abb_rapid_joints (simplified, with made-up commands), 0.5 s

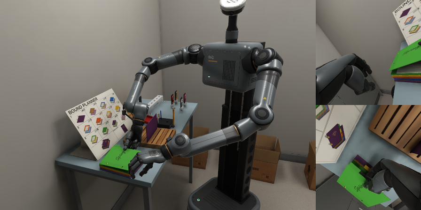R joints 63 55 -88 77 -108 28 20, 670 -162 67, 85 40 -33, -28 -17 -94, 0, tips 18 42 123, 24 54 125, 6 53 124, -14 43 57. L joints 38 25 -54 62 -10 -11 69, 734 39 78, 42 -28 -86, -81 32 -50, 26, tips 17 -26 124, 25 -68 125, 6 -68 125, -14 -68 121. Torso joints 757. Base. Camera 1095 661 639, -58 -74 -35, -77 63 -5
T_ROB_R: MoveAbsJ [63.1,55.0,-87.7,76.8,-107.5,28.3,19.7], v10, fine, tool0;
T_ROB_R: g_MoveTo 0.0;
T_ROB_R: Set_thumb [17.8,42.4,123.1];
T_ROB_R: Set_index [24.1,54.2,124.5];
T_ROB_R: Set_middle [5.6,52.9,123.8];
T_ROB_R: Set_ring [-13.6,43.0,56.7];
T_ROB_L: MoveAbsJ [38.4,25.5,-53.9,62.5,-10.3,-11.3,68.5], v10, fine, tool0;
T_ROB_L: g_MoveTo 25.8;
T_ROB_L: Set_thumb [16.7,-25.6,124.1];
T_ROB_L: Set_index [25.4,-67.8,124.9];
T_ROB_L: Set_middle [5.6,-68.0,124.5];
T_ROB_L: Set_ring [-14.5,-68.2,121.1];
Set_torso [756.9];
Set_base [0.0,0.0,0.0];

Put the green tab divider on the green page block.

T_ROB_R: MoveAbsJ [65.0,53.0,-87.4,73.3,-100.1,35.7,13.2], v30, fine, tool0;
T_ROB_R: Set_thumb [25.1,80.2,100.4];
T_ROB_R: Set_index [22.1,31.1,112.5];
T_ROB_R: Set_middle [5.6,34.2,112.3];
T_ROB_R: Set_ring [-13.4,42.6,56.7];
T_ROB_L: MoveAbsJ [38.5,25.4,-53.9,62.3,-10.2,-11.3,68.5], v10, fine, tool0;
T_ROB_L: g_MoveTo 25.4;
T_ROB_L: Set_thumb [16.6,-25.6,124.1];
T_ROB_L: Set_index [25.2,-68.0,124.9];
T_ROB_L: Set_middle [5.6,-68.1,124.6];
T_ROB_L: Set_ring [-14.7,-68.4,121.1];
